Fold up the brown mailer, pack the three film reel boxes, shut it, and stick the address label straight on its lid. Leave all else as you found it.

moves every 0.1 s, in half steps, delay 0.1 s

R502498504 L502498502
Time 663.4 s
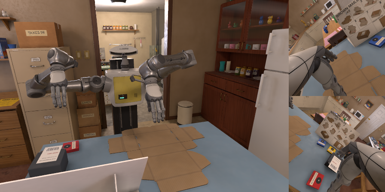C518 R399570447500600500529500404104t509490633i525612635m507613635r489613631e327569507 L508587437500600500471500596104t509510633i525388635m506387635r489387631e566530520

R502494502 L502496502
R500488502e502494496 L500490504e498494496
R500480504e502484498 L500480504e498484496
R502470504e500474498 L502470504e498474496
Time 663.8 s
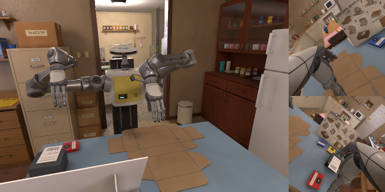C518 R399568446500600500529500404104t509490633i525612635m507613635r489613631e327567507 L508585437500600500471500596104t509510633i525388635m506387635r489387631e566528519

R502462504e502466496 L502462504e498468498
R502454502e502460496 L502454502e496462498
R502446502e504456494 L502448502e496460498
R500448504e504456494 L500448502e496460498
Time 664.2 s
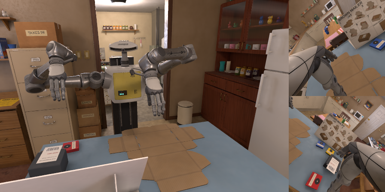C518 R399557446500600500529500404104t509490633i525612635m507613635r489613631e328559506 L508574437500600500471500596104t509510633i525388635m506387635r489387631e566520520

R500456504e502462496 L502454504e498462498
R502458504e502464496 L502458504e498464496
R502460504e502464496 L502460502e498464496
R502458504e502462496 L500458502e498462496
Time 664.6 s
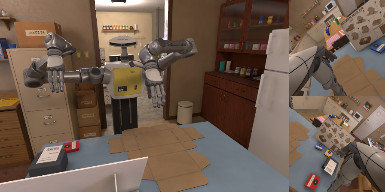C518 R399550447500600500529500404104t509490633i525612635m507613635r489613631e328550506 L508567437500600500471500596104t509510633i525388635m506387635r489387631e566511520

R502456502e502460496 L500456504e498460496
R500452502e502456496 L502454504e498458496
R500452504e502456498 L502454504e498458498
R502456504e502460498 L502456502e498460496
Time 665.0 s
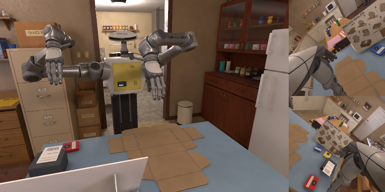C518 R399540446500600500529500404104t509490633i525612635m507613635r489613631e328540506 L508557437500600500471500596104t509510633i525388635m506387635r489387631e566502520

R502456504e502460496 L502454502e498460496
R502452502e502458496 L502452502e498458496
R502450504e502456496 L502452504e498458498
R502454504e502460496 L502456504e498460498
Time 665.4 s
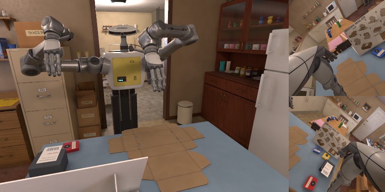C518 R399531446500600500529500404104t509490633i525612635m507613635r489613631e328531506 L508548436500600500471500596104t509510633i525388635m506387635r489387631e566492520

R500456504e502462496 L502456504e498462496
R500456504e502460496 L500454504e498460496
R502452504e502456496 L500452502e496458496
R502454504e502456496 L502454502e496458496
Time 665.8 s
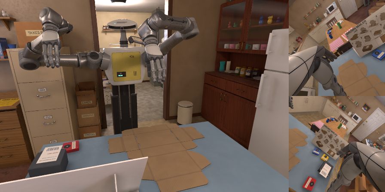C518 R399522447500600500529500404104t509490633i525612635m507613635r489613631e328522506 L508538436500600500471500596104t509510633i525388635m506387635r489387631e566483520

R502454504e502458496 L502454504e498460496
R502452504e502458496 L502454504e498460496
R502452502e502458496 L502454504e498458496
R500454502e502458496 L502454504e498458496
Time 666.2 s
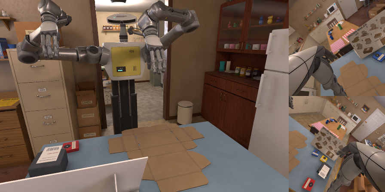C518 R399512446500600500529500404104t509490633i525612635m507613635r489613631e328512506 L508529437500600500471500596104t509510633i525388635m506387635r489387631e566473520

R500456504e502460498 L502456504e498458496
R502460504e500462498 L502460502e498462496
R502468504e500468498 L502468504e498468494
R502478504e502480498 L502478504e498480496
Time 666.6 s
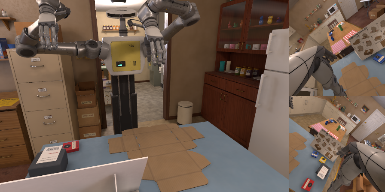C518 R399504446500600500529500404104t509490633i525612635m507613635r489613631e327504507 L508521437500600500471500596104t509510633i525388635m506387635r489387631e566465520

R502488504 Le496492496
L502496502
hold
hold
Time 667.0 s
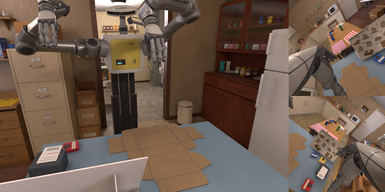C518 R399503446500600500529500404104t509490633i525612635m507613635r489613631e327502507 L508520436500600500471500596104t509510633i525388635m506387635r489387631e566463520

hold
B500502500
B501511497
B502526493
B503540490
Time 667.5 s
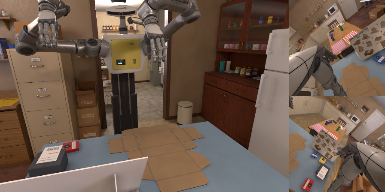C518 R401504448501600501528500404104t509490633i525612635m507613635r489613631e331502509 L509520437501600500472500596104t509510633i525388635m506387635r489387631e571463520

B503546490
B503542491
B502530493
B501514496
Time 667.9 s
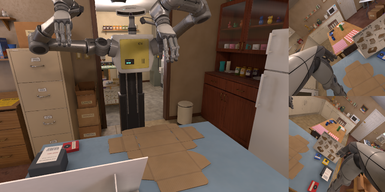C518 R417502454499600500526500403104t509490633i525612635m507613635r489613631e345502516 L526520440499600500474500597104t509510633i525388635m506387635r489387631e585463520

hold
hold
hold
hold
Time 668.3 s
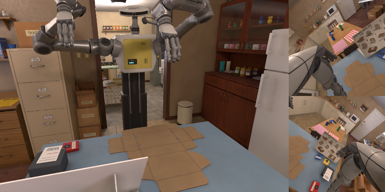C518 R413504453501600501525500403104t509490633i525612635m507613635r489613631e346502517 L522520439500600500475500597104t509510633i525388635m506387635r489387631e585463520

hold
L510498506
hold
hold
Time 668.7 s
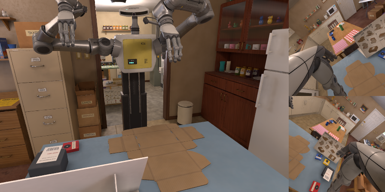C518 R417503454500600500525500403104t509490633i525612635m507613635r489613631e346502516 L525520440500600500475500597104t509510633i525388635m506387635r489387631e585463520

hold
hold
E510507
E531524
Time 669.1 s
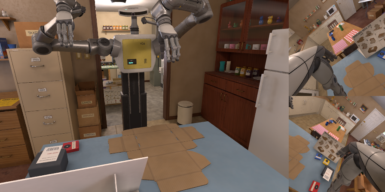C518 R415503453500600500525500403104t509490633i525612635m507613635r489613631e346502516 L523520439500600500475500597104t509510633i525388635m506387635r489387631e585463520

E554541
E562548
E549537
hold
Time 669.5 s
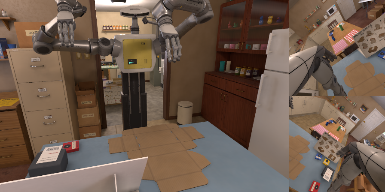C518 R416503454500600500525500403104t509490633i525612635m507613635r489613631e346502517 L524520439500600500475500597104t509510633i525388635m506387635r489387631e585463520

hold
hold
hold
hold
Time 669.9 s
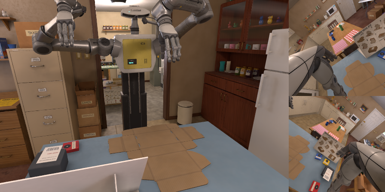C518 R416503454500600500525500403104t509490633i525612635m507613635r489613631e346502516 L524520439500600500475500597104t509510633i525388635m506387635r489387631e585463520

hold
hold
Li499500500m500504500
Li497500500m499525496r499517501
Li494500500m499554477r499546491
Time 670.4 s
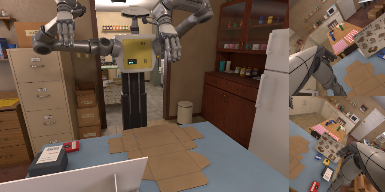C518 R415503454500600500525500403104t509490633i525612635m507613635r489613631e346502516 L524520439500600500475500597102t509510633i524387635m506396635r488391632e585463520

Li493500500m500556458r500566460
Lm501534455r501548443
Lm501512472r502520453
hold
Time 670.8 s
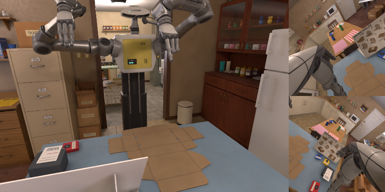C518 R415503454500600500525500403104t509490633i525612635m507613635r489613631e346502516 L524520439500600500475500597073t509510633i517389635m506452585r489457575e585463520

Lm500501494
Lr500500498
L499500504499500502500
L492502506500498508500
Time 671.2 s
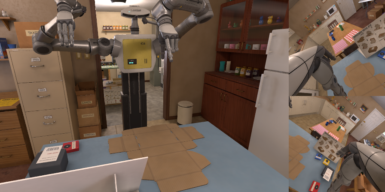C518 R415503454500600500525500403104t509490633i525612635m507613635r489613631e346502516 L523520439499600500475499597073t509510633i517389635m506452581r489457571e585463520

L480506511502496517500
L469510517503494528500
L458512520504490538500e515524498
L446510525508486550500e519528499
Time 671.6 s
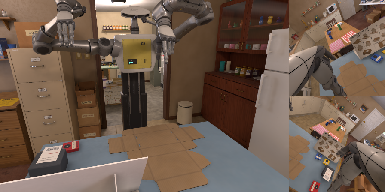C518 R415503453500600500525500403104t509490633i525612635m507613635r489613631e346502516 L516522442481598502471493595073t509510633i517389635m506452581r489457571e588466520

L438506531511482561500e525536498
L431496536517478571500e531544500
L429484541523472578500e533550500
L431470544531466587500e538556504
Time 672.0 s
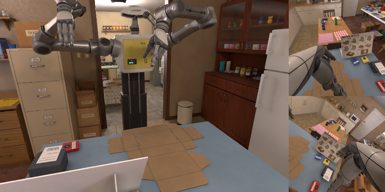C518 R415503454500600500525500403104t509490633i525612635m507613635r489613631e346502516 L497520450431572505466461585073t509510633i517389635m506452581r489457571e593474520

L437454543539462595500e543560509
L448438540548458602500e543566511
L466424535559454606500e545570516
L489412526568454609500
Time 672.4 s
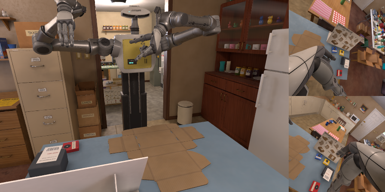C518 R415503454500600500525500403104t509490633i525612635m507613635r489613631e346502516 L486506456402517495483421559073t509510633i517389635m506452581r489457571e602485523

L512408518578454612500
L537410508588456614500
L563418498596458616500
L587428490602460622500
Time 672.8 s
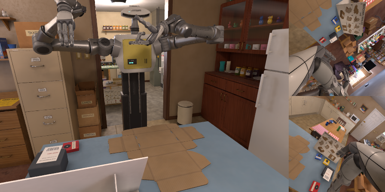C518 R415503454500600500525500403104t509490633i525612635m507613635r489613631e346502517 L493485455423458452546411505073t509510633i517389635m506452581r489457571e612498530

L610438481608464630500
L626450469606466633500
L630470462590466621500
L623496458577466601500e512574524
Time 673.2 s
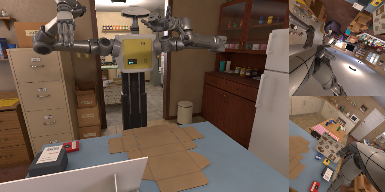C518 R416503454500600500525500403104t509490633i525612635m507613635r489613631e346502517 L520475447481469407598490483073t509510633i517389635m506452581r489457571e620511539

L615526458571468585500e507572520
L604560465572468573500e505564520
L592584481574470563500e507554522
L577604500577472553500e507548522
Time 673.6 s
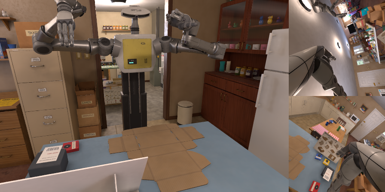C518 R416503453500600500525500403104t509490633i525612635m507613635r489613631e346502517 L543488439506520402589544515073t509510633i517389635m506452581r489457571e622522545

L559616518575476545500e505544522
L541622534575480538500e501542519
L527622548574484532500e505536522
L515614562570490525500e503528519
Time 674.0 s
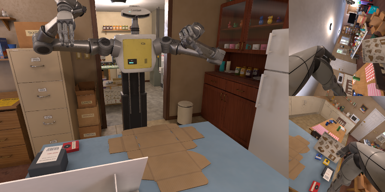C518 R416503454500600500525500403104t509490633i525612635m507613635r489613631e346502517 L552516446505569428570549552073t509510633i517389635m506452581r489457571e624531550

L506602570565494519500e505522520
L501588575560496516500e502520515
L499574576553500510500e502518515
L497562574548502506500e503514513
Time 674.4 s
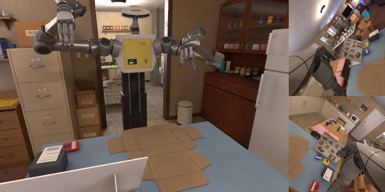C518 R416503454500600500525500403104t509490633i525612635m507613635r489613631e346502516 L552536462497593463563530571073t509510633i517389635m506452581r489457571e625536555

L495550567540502504500e500512508
L495538559534502505500e500510506
L496526547526504503500e501506504
L499518535518504501500e499502502
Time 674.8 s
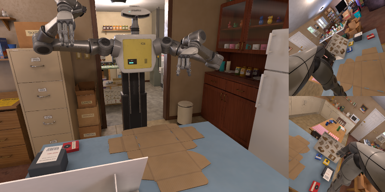C518 R416503454500600500525500403104t509490633i525612635m507613635r489613631e346502516 L551546475493599487564514576073t509510633i517389635m506452581r489457571e625539557

L501510521510502501500e498502499
L501502511
L501498504502500501500
hold
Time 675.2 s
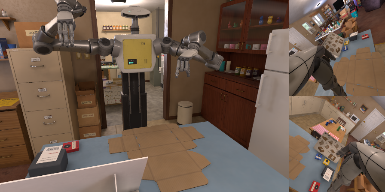C518 R416503454500600500525500403104t509490633i525612635m507613635r489613631e346502516 L551547478493599492564511576073t509510633i517389635m506452581r489457571e625539558

hold
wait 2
L501498504
L503496505
hold
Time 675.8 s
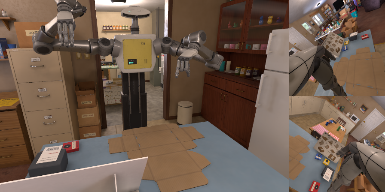C518 R416503454500600500525500403104t509490633i525612635m507613635r489613631e346502516 L551547478493599492564511576073t509510633i517389635m506452581r489457571e625539558

L501498504
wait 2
Rm500499500
Ri498500500m499487501r500493501
Ri495500500m498454486r499465497
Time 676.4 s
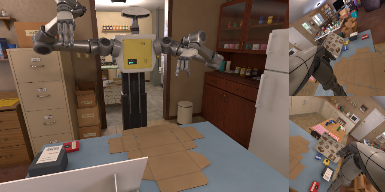C518 R416503454500600500525500403104t509490633i525612635m506612635r489613631e346502516 L551547478493599492564511576073t509510633i517389635m506452581r489457571e626539558

Ri493500499m499443464r500435471
Ri494500499m501454452r500443448
Rm501480464r503471447
Rr501494473
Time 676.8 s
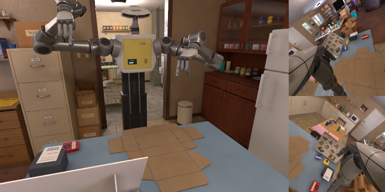C518 R416503454500600500525500403075t509490633i517612634m506550594r489545591e346502516 L551547478493599492564511576073t509510633i517389635m506452581r489457571e626539558

Rm501498493r501499492
Rm501500495r500500496
hold
R507506504500496500500t501504501i500492502 L502504501500502500500t501496501i500502501
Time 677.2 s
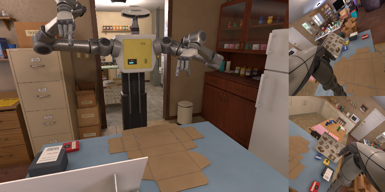C518 R416503454500600500525500403073t509490633i517612634m507547581r489543573e346502516 L551547478493599492564511576073t509510633i517389635m506452581r489457571e626539558

R529538499498484499500t501507501i499489502 L506528493500506500500t501493501i499506501
R553572495499470498500t502510500i500487501 L510554486500510500500t501490500i499509500
R564588494499464498500t502510500i500489499 L513568483500512500500t502490500i500510500
R566588493497462497500t502510500i500490496 L515568481500512500500t502490500i500509500
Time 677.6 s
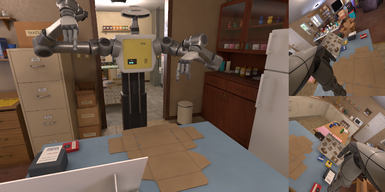C518 R423513453501600500539500408058t510499634i516599636m507547580r489543572e348512513 L553554476493599493568510572060t510501634i516398636m506452581r489457571e624543560

R566586495497462497500t502510497i500490493 L515566483498512499500t502490497i500509497
R565586496497464495500t502510493i500490490 L512566485498512499500t502490494i500510493
R565588496497464495500t503510490i500496495 L512564485498512499500t503490490i500510490
R565588496497462497500t502506493i500496495 L513564483500512500500t502492493i500506495
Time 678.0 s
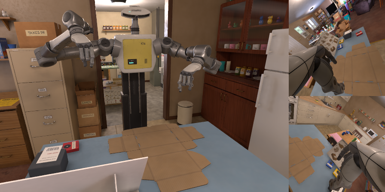C518 R439534450503600498565497424035t513514627i516584626m507547580r489543572e353527509 L556571471492599493575510565037t513486628i516413629m506452581r489457571e623549561

R566588495497462497500t501504496e541578480 L512564478500512500500t501492499i501507500m500501498r500500499
R564588494497462495500t501502498 L512564476500512500500t500502501i500500499m500501500r500500501
R564588494497464495500 L513562474498512499500t500500497i500502496r500500501
R564588494497464497500t499501503i500497500m500500499r500500499 L513562474498510499500m500500501
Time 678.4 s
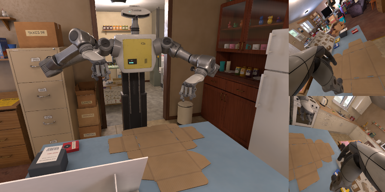C518 R452553449506600498583494445030t514518623i517582623m507547580r489543572e361542505 L558585466491599494581510558031t514483625i517417626m506453580r489457572e619554560

R564586494497464497500t500506502i501492498m500500497r500500497 L513560473498510499500t500497500i500503499m500499500r500500499
R564586494497464497500t500501498i500501500m499500500r500500499 L512558470500510500500t501487499i502512497m500500497r500500497
R562588492497464497500t500500497m500500501r500500501 L513556466501508498500t500499499i500499499m501500500r500500499
R559590489497464497500 L513558466499508498500m500500501r500500501
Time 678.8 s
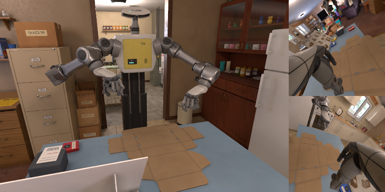C518 R466572447508600499595492469027t515520622i517581623m506547580r489543570e370552502 L561598459491599495585510552019t516474623i518425622m507453579r489457570e615557555

R552592483497466497500 L514556464498508499500i499493501
R545594477497470497500 L514554464498508499500
R535594470499474498500 L512554464498508499500
R526596465499478498500 L512554464498508499500
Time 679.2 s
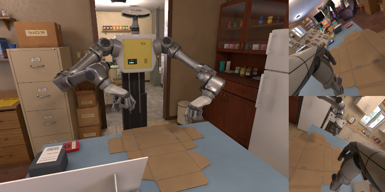C518 R475590443510600499599490490029t515520622i517582623m507547580r489544571e382560498 L564609452491599495588511547028t515480622i517418623m506453580r489457571e608560548

R517596459498482499500 L512554462501508498500
R512596456498484499500 L511550468501508498500
R506594452498486499500 L505528481
R505586456498488499500
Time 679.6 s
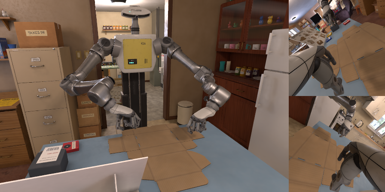C518 R479611433511599501599489504029t515520622i517582623m507547580r489543571e394564495 L566620444490599497590510541028t515480622i517418623m506453580r489457571e601561540

R502550476
R502512494498498501500 L501496504498500499500
hold
R497496503
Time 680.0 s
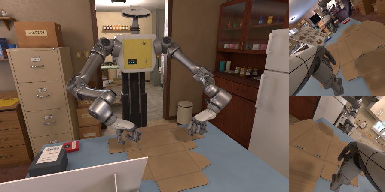C518 R480620429511599501599489508029t515520622i517582623m507547580r489543571e399565493 L566620444491599496591510541028t515480622i517418623m506453580r489457571e601561540

hold
hold
hold
R499496502 L499498502
